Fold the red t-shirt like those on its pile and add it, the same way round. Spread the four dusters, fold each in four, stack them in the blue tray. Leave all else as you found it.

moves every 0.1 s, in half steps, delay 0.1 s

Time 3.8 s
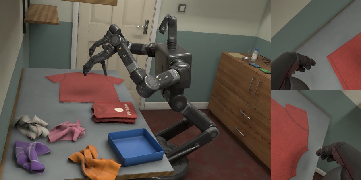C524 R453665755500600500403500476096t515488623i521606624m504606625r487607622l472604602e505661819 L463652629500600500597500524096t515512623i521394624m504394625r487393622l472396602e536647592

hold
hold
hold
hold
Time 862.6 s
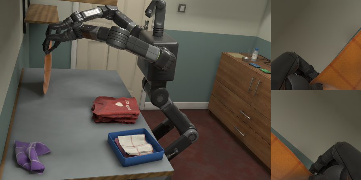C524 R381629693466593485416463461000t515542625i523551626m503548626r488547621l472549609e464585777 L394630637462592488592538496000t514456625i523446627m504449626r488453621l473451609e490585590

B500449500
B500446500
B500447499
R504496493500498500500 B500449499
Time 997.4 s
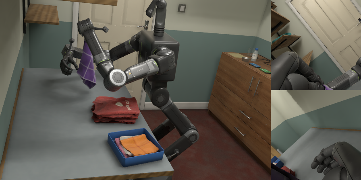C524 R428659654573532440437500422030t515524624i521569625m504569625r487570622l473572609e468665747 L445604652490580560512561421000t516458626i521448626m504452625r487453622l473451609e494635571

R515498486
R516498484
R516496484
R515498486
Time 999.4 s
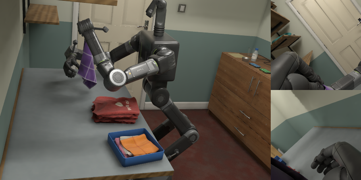C524 R435659647573532440437500422030t515524624i521569625m504569625r487570622l473572609e470667745 L445604652490580560512561421000t516458626i521448626m504452625r487453622l473451609e494635571

hold
hold
hold
hold
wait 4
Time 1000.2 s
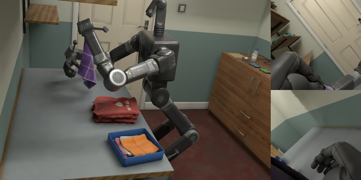C524 R435659647573532440437500422030t515524624i521569625m504569625r487570622l473572609e470667745 L445604652490580560512561421000t516458626i521448626m504452625r487453622l473451609e494635571

hold
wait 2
R503498499r500499500
R503498499502498501500t500502500i500499500r500494500l500494500
Rt500508499i500497500m500498500
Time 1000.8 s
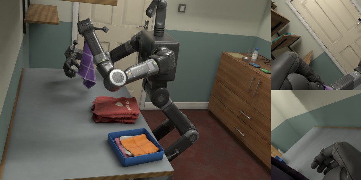C524 R435659647574533441437500422029t515524624i521569625m504569625r487569622l473571609e470667745 L445604652490580560512561421000t516458626i521448626m504452625r487453622l473451609e494635571

R504498500t500504500i500496500m500495500l500496500
Rt500504500i500498500m500498500r500497500l500497500
Rt501510498i499494499m500496499r500497500l500497500
Rt500501500i500499500m500499500r500499500l500499500
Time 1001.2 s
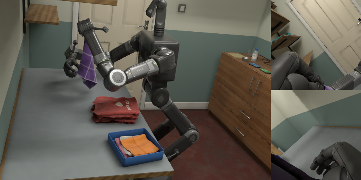C524 R435659647574533441438500422021t515530624i521566625m504566625r487564622l473566609e469667745 L445604652490579560512561421000t516458626i521448626m504452625r487453622l473451609e494635571

R503496499t500504499i500497500m500497500r500497500l500496500
Rt499497501i500500501m500499500r501500500l499500500
R504498500t500501500i500499500r500497500l500497500
Rt501508498i500495498m500498499r500497500l500497500
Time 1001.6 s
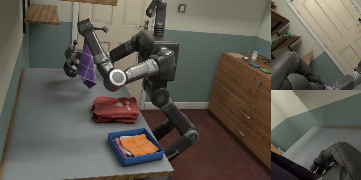C524 R435659647574533441438500422015t515533624i521563626m504563625r488561622l472563609e470667745 L445604652490579560512561421000t516458626i521448626m504452625r487453622l473451609e494635571

Rt500501501i500497500m500496501r500498500l500498500
Rt500502500i500498500m500499500r500498500l500498500
R503498499t500507498i500495499m500498499r500498500l500498500
Rt501516494i499490497m501496498r500496500l500496500
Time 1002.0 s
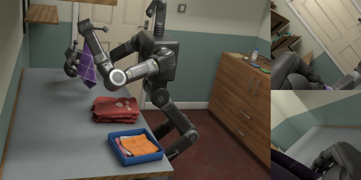C524 R435659647574533441438500422007t516538623i521559625m504561625r487558622l473560609e470667745 L445604652490580560512561421000t516458626i521448626m504452625r487453622l473451609e494635571

Rt501515494
R504498500
Ri500492497m500498499r500499500
Rl500499500
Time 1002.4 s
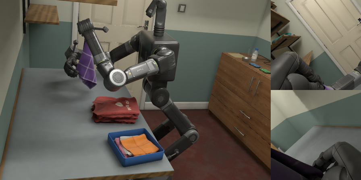C524 R436659647574533441438500422000t515545621i520557624m505557623r487555622l473557609e470667745 L445604652490580560512561421000t516458626i521448626m504452625r487453622l473451609e494635571

Rt502509497m500498500r500499500
hold
Rr500499500
Rt502509496i499491497m500498499r500499500l500499500
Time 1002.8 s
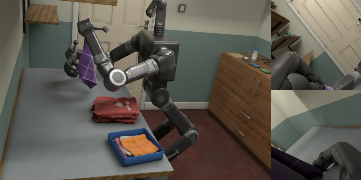C524 R436660647574533441438500422000t515545621i521557625m504556624r487554622l473556609e470667745 L445604652490580560512561421000t516458626i521448626m504452625r487453622l473451609e494635571

Ri499490497
hold
Rt502510496r500499500
hold
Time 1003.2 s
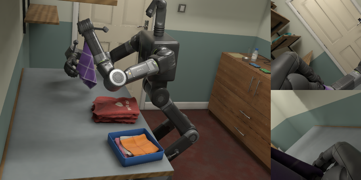C524 R436659647574533441438500422000t515545621i521556625m504556623r487553622l473555609e470667745 L445604652490580560512561421000t516458626i521448626m504452625r487453622l473451609e494635571

Rl500499500
Rm500498499
Ri500490496
hold
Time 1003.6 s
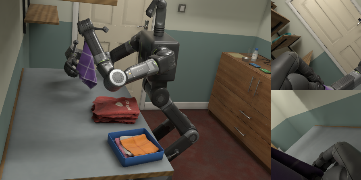C524 R436659647574533441438500422000t516545621i521556625m504556623r487553622l473554609e470667745 L445604652490580560512561421000t516458626i521448626m504452625r487453622l473451609e494635571

hold
hold
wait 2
R495492509501504503500 L500498500498500499500
R487486518500506507500 L499498502498498499500
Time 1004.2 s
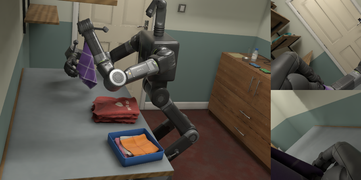C524 R436659647574533441438500422000t516545621i522556625m504556623r487553622l473554609e470667745 L445604652490580560512561421000t516458626i521448626m504452625r487453622l473451609e494635571

R480484526504508509500 L499498502
R479486527504508509500 L499498502497498501500
R477486528505508512500 L497498501
R477484528505508512500 L497500501496498500500
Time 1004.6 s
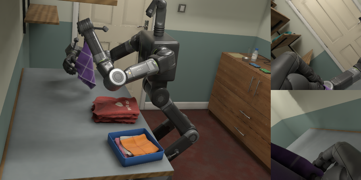C524 R432657651569538438434498425000t516545621i522556625m504556623r487553622l473554609e469665749 L444604652490580559514560421000t516458626i521448626m504452625r487453622l473451609e494634571

R474482531505510512500 L497500501
R473480533506510513500 L497498501
R471480534508512514500 L496500502498498499500
R472478532508512514500 L496500502496498500500
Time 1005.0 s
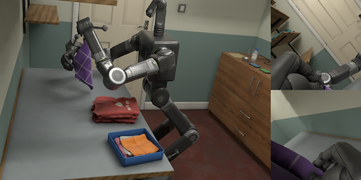C524 R426655657561546436429495429000t516545621i522556625m504556623r487553622l473554609e469662754 L443605653490581557514558420000t516458626i521448626m504452625r487453622l473451609e493633572

R472476535508512514500 L495500501
R472474535508510514500 L496502500497498501500
R472474535510512515500 L496504500498498499500
R471470537510514515500 L496504500497498498500
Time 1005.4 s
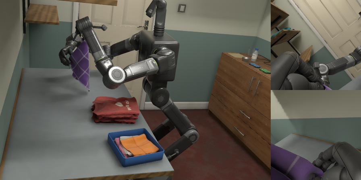C524 R419650665550556434424491436000t516545621i522556625m504556623r487553622l473554609e468657760 L442606653489583555516556419000t516458626i521448626m504452625r487453622l473451609e492632572

R471466537509514517500 L495504501496498500500
R474466536511514516500 L496506502496498500500
R475464534511514516500 L495506501497498501500
R476464532514514515500 L494506499497496501500
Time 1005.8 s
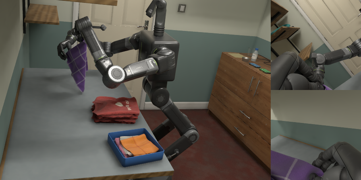C524 R413645672538565434420487442000t516545621i522556625m504556623r487553622l473554609e467653763 L440607653489584553517554418000t516458626i521448626m504452625r487453622l473451609e492631573

R479462532514514515500 L494508499496496500500e499492497
R480460530514516515500e496464523 L496508500e499492497
R483458529513516517500 L495510501497498498500
R484456528514516515500 L495510501
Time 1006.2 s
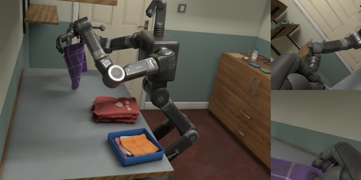C524 R406637680521576438415483450000t516545621i522556625m504556623r487553622l473554609e466644769 L438609653488586550520551417000t516458626i521448626m504452625r487453622l473451609e492630572

R486456524516516516500 L495512501496498500500
R487454522516518516500 L493514500
R491454520517518515500 L493514500496498500500
R494454518517518515500 L493516500496496500500
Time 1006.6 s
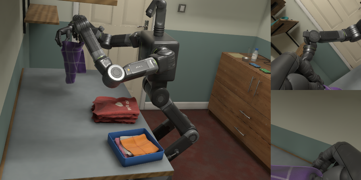C524 R403629685506583445411479459000t516545621i522556625m504556623r487553622l473554609e465637771 L436612654488587548521549416000t516458626i521448626m504452625r487453622l473451609e492631573

R497454512517518515500 L494516499
R500458512516516512500 L494516499497498501500
R501472505512510507500 L497510498498498499500
R502488501505504503500
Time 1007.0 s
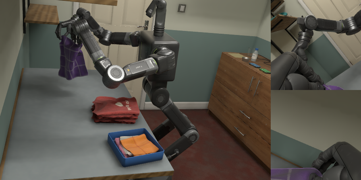C524 R401621689492589455409475467000t516545621i522556625m504556623r487553622l473554609e463631770 L434616654488588545523547415000t516458626i521448626m504452625r487453622l473451609e492632573

hold
hold
hold
hold
